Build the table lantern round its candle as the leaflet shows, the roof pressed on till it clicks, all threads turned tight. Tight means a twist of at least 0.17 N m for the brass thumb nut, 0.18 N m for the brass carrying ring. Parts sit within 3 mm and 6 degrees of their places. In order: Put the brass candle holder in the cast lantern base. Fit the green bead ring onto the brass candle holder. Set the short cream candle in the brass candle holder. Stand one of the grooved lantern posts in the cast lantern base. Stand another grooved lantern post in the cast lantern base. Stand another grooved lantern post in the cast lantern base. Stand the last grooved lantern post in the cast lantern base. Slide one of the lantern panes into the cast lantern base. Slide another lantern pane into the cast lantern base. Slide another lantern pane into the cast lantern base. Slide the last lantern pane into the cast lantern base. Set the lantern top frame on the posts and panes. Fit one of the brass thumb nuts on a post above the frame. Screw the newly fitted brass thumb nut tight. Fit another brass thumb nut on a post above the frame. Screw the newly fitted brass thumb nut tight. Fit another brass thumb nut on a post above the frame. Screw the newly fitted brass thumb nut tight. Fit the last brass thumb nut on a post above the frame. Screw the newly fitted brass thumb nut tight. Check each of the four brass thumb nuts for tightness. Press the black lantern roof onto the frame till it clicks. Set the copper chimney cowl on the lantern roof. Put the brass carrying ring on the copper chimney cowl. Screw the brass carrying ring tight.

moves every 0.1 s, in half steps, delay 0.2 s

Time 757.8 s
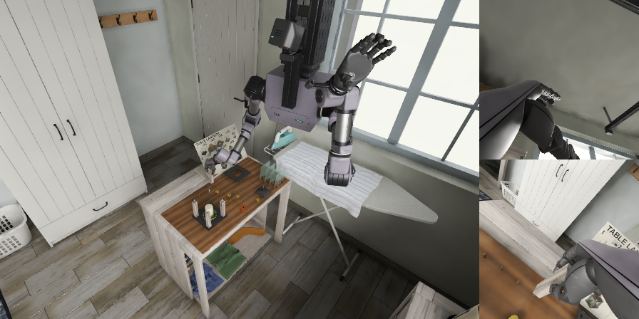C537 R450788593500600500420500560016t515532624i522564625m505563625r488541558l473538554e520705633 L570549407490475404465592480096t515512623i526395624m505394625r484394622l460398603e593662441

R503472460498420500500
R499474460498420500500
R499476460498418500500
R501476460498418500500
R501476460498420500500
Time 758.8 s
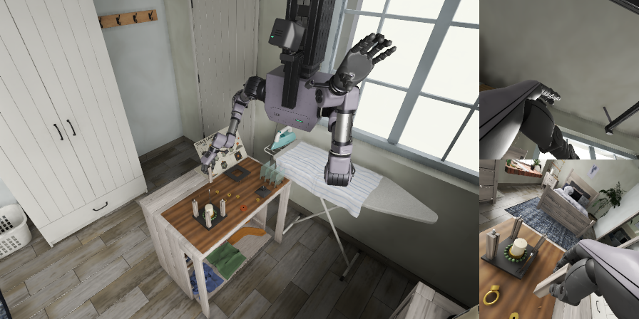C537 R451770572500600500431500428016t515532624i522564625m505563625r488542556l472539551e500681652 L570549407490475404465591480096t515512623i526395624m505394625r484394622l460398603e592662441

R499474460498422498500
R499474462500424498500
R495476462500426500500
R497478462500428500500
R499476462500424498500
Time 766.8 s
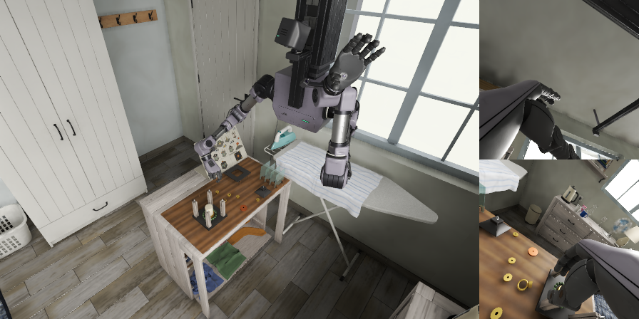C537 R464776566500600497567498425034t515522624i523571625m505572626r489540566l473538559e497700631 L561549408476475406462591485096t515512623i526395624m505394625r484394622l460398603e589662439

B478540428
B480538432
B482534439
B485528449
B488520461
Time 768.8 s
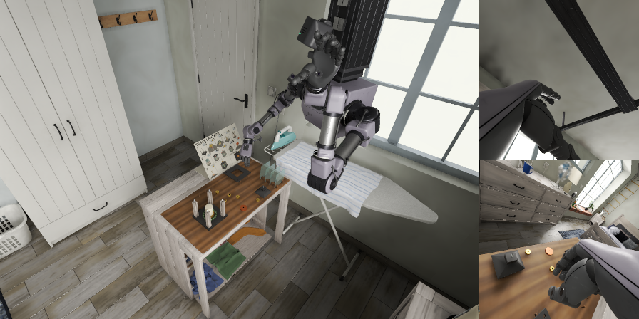C537 R515777604499600500472500404020t515528624i522563625m505563625r489540566l473538559e577686661 L540549415444475421460592499096t515512623i526395624m505394625r484394622l460398603e576662434

R544504525500578502500t500500501i500500501m500499500
R544504527500580502500t500501500i500499500
R544504527500580502500i500501500m500501500
R544506527500580502500m500501500
R544506527502578502500i500501500
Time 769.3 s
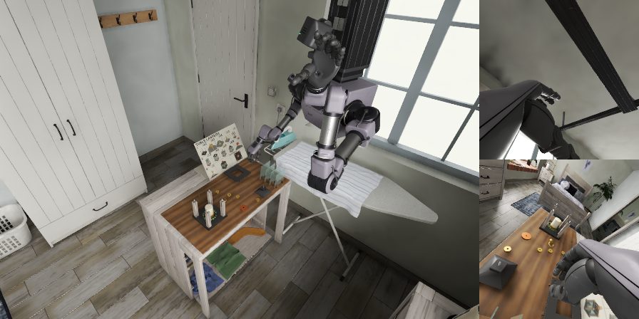C537 R526778612500600500415500447016t515531624i522562625m505561625r489540566l473538559e604685658 L540549415444475421460592499096t515512623i526395624m505394625r484394622l460398603e576662434

R545506529502580500500
R545506529500582500500
R545506531500584502500
R547506531500584500500
R542516527500576500500
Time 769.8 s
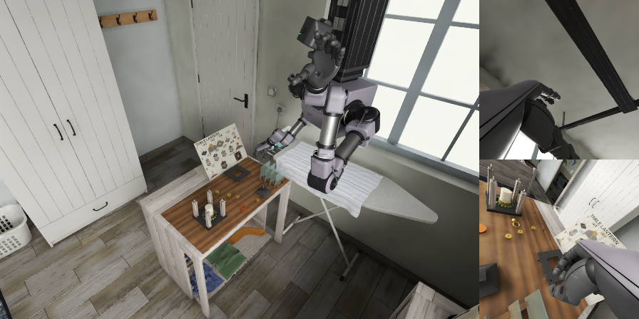C537 R538779619500600500401500517016t515532624i522562625m505562625r489540566l473538559e622687647 L540549415444475421460592499096t515512623i526395624m505394625r484394622l460398603e576662434

R536532525500568500500
R524538518502546500500
R512534508502524498500
R504522502
R500512500
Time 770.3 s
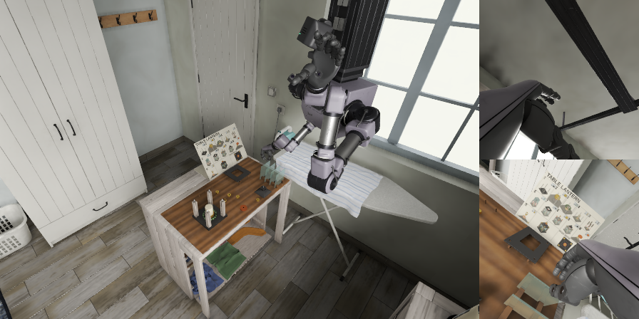C537 R547786626500600500426500567016t515532624i522562625m505562625r489540566l473538559e630692634 L540549415444475421460592499096t515512623i526395624m505394625r484394622l460398603e576662434

R500502500500500500500
hold
R500500500
hold
hold
hold
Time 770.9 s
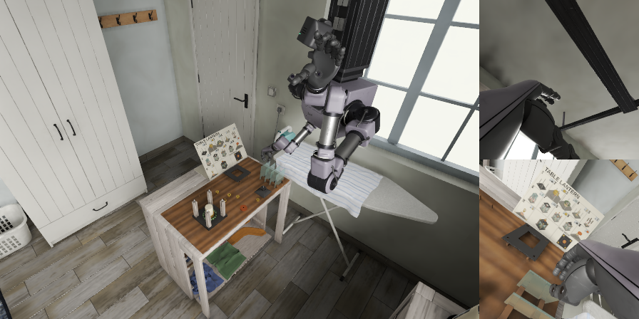C537 R547788625500600500427500569016t515532624i522562625m505562625r489540566l473538559e629694632 L540549415444475421460591499096t515512623i526395624m505394625r484394622l460398603e576662434

R500510500
R498522500
R498536500
R500544502
R500538500
R500524500
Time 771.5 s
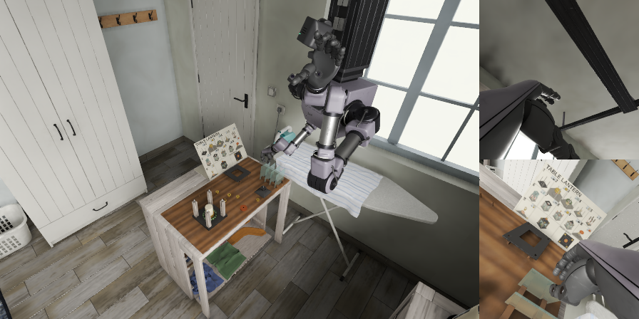C537 R547792626500600500427500569016t515532624i522562625m505562625r489540566l473538559e627696631 L540549415444475421460591499096t515512623i526395624m505394625r484394622l460398603e576662434

R500510500
hold
hold
Rt500502500i500497500m500497500
Rt500504500i500495500m500495500
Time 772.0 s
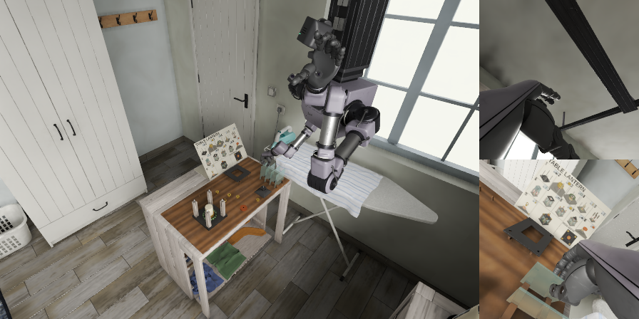C537 R547798626500600500427500569016t515532624i522562625m505562625r489540566l473538559e625699629 L540549415444475421460591499096t515512623i526395624m505394625r484394622l460398603e576662434

hold
Rt500503500i500495500m500495500
Rt500503500i500495500m500495500
Rt500503500i500495500m500495500
Rt500503500i500495500m500495500
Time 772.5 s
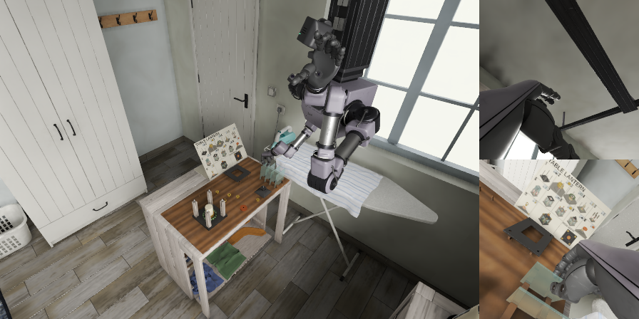C537 R547798626500600500427500569006t515536624i521557625m505556625r489540566l473538559e625699629 L540549415444475421460591499096t515512623i526395624m505394625r484394622l460398603e576662434

hold
Rt501511496i500494497m500495497r500500499l500500499
Rt503524489i499489494m500490493r500500497l500500497
Rt504534482i499484491m500485490
Rt504531484i499484492r500500497
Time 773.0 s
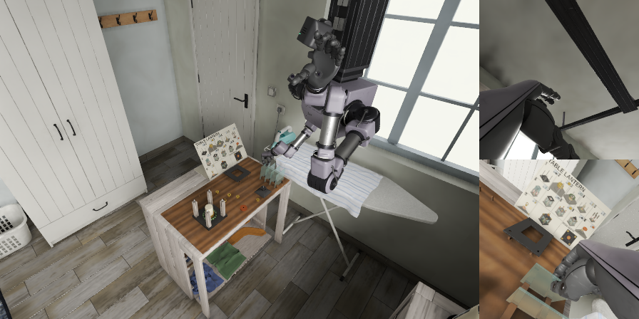C537 R547798626500600500427500569000t515538624i521552625m505552625r489540565l473538559e625699629 L540549415444475421460591499096t515512623i526395624m505394625r484394622l460398603e576662434

R500494500i499483492r500500497l500500498
R500482500l500500498
R500464500r500500497l500500498
R500442498r500501497l500501498
R494428494500496500500
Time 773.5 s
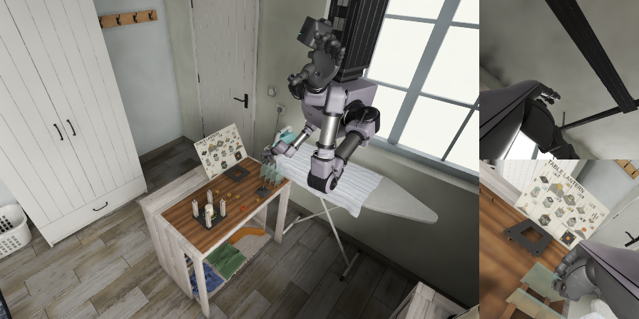C537 R547796626500600500427500569000t515540623i521552625m505552625r489540561l473538555e626698629 L540549415444475421460591499096t515512623i526395624m505394625r484394622l460398603e576662434

R484422484500490500500r500501498l500501498
R469430471500484500500
R457444455500478500500t505529485r500501498l500501498
R447462443500472500500
R441474439500468500500
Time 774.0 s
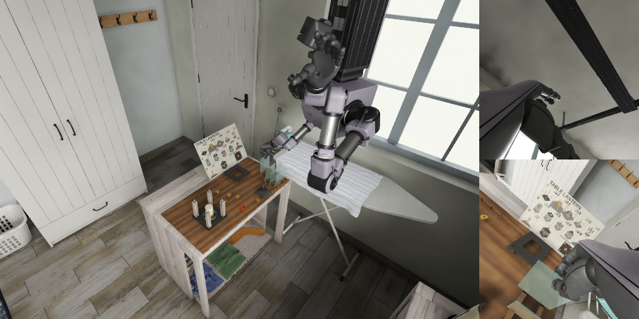C537 R543777621500600500422500562000t515540623i521552625m505552625r488541557l473539552e630692634 L540549415444475421460592499096t515512623i526395624m505394625r484394622l460398603e576662434

R439480439500468500500
R439480439500468502500
R439480437500468500500
R439480437500468500500
R439480437500468500500
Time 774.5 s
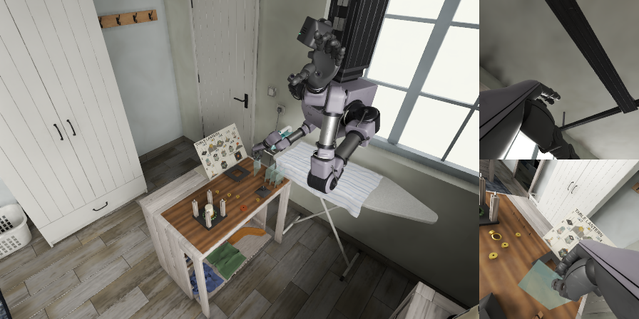C537 R527771605500600501407500537000t515540623i521553625m505552625r488542556l472539551e625701626 L540549415444475421460591499096t515512623i526395624m505394625r484394622l460398603e576662434

R441480437500466500500
R441480439498468500500
R439480437498468500500
R441480439500468500500
R441480439500468500500
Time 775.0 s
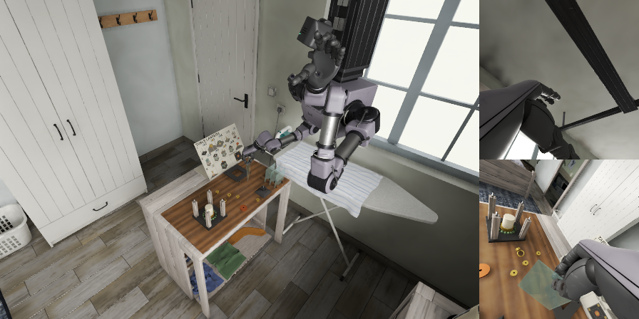C537 R511766588500600500400500509000t515540623i521553625m505552625r488542556l472539551e613711616 L540549415444475421460591499096t515512623i526395624m505394625r484394622l460398603e576662434

R439480439500468500500
R439480439500468500500
R439480439498468500500
R441480439498468500500
R439480439500468500500
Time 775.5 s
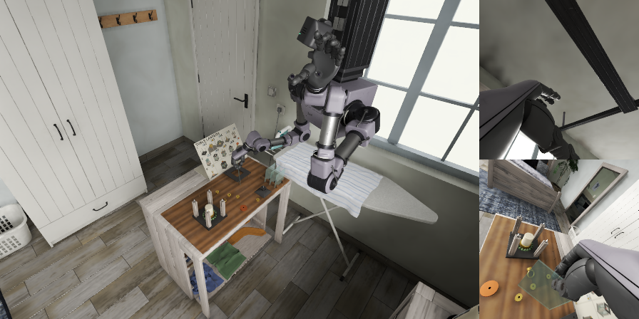C537 R495761572500600501402500479000t515540623i521553625m505552625r488542556l472539551e597719605 L540549415445475421460591499096t515512623i526395624m505394625r484394622l460398603e576662434

R441480439500468500500
R439478437500466500500
R439480437498468500500
R441480439498470500500
R441480439500468500500
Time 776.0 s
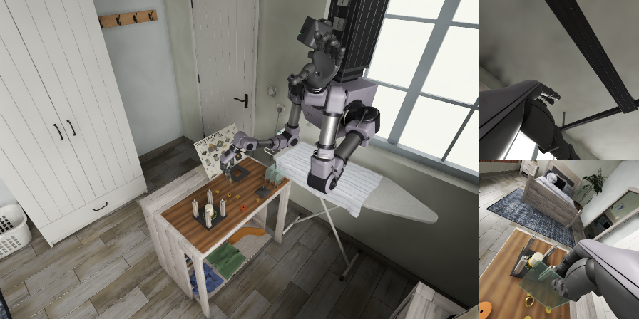C537 R479756555500600501413500450000t515540623i521553625m505552625r488542556l472539551e577721594 L540549415445475421460591499096t515512623i526395624m505394625r484394622l460398603e576662434

R441490441500468500500
R447508447498472500500
R463522463498480500500
R482526480
R496522494500498502500
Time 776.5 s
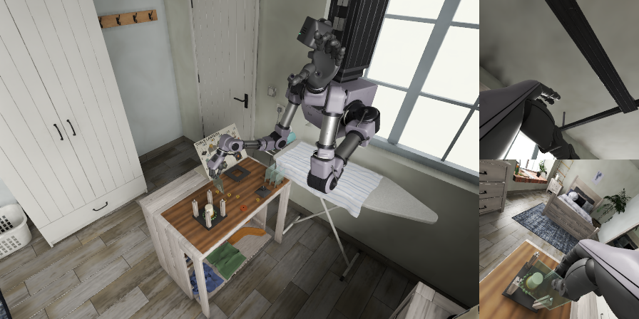C537 R465755540500600500430500429000t515540623i521553625m505552625r488542556l472539551e557718584 L540549415445475421460591499096t515512623i526395624m505394625r484394622l460398603e576662434

hold
hold
hold
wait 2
R498506502496498502500
R498512502494494504500
